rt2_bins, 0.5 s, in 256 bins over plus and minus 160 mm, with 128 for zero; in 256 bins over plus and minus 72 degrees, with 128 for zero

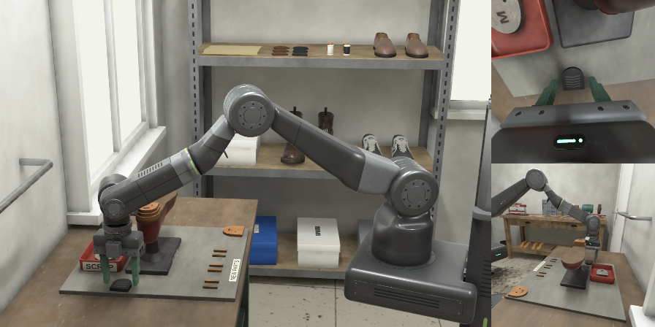R 675 313 36, 0 0 -100, -97 -24 0, 62. Camera -157 1506 817, 37 -87 -32, -92 -39 0

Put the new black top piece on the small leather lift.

0 128 128 122 128 128 128 111
